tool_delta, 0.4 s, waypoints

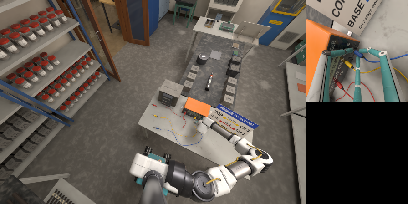R 495 1135 397, 33 81 48, -46 58 -67, 23, tips 0 -21 199, 13 6 199, -13 12 200. Base. Camera 1195, 0 87 49, 100 1 0

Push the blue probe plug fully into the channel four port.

R505528482500493490503t500500500i503503500m497501500 B500500500
